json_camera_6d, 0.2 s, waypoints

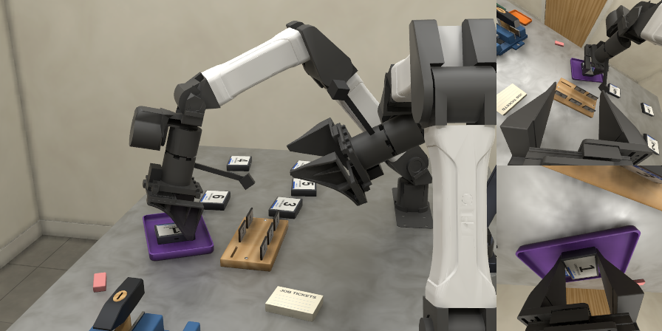R -113 118 1124, -23 93 27, 25 33 -91, 54. L 77 -12 967, -86 42 27, -1 -55 83, 75. Camera 512, -3 -94 -34
{"right": {"position": [-0.113, 0.118, 1.124], "rotation": [0.941, 0.143, 0.306, 0.247, 0.325, -0.913], "gripper": 0.054}, "left": {"position": [0.077, -0.012, 0.967], "rotation": [-0.502, -0.718, -0.482, -0.011, -0.552, 0.834], "gripper": 0.075}}

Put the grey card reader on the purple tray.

{"right": {"position": [-0.115, 0.118, 1.122], "rotation": [0.939, 0.154, 0.308, 0.248, 0.317, -0.915], "gripper": 0.069}, "left": {"position": [0.077, -0.012, 0.967], "rotation": [-0.503, -0.717, -0.483, -0.012, -0.553, 0.833], "gripper": 0.075}}
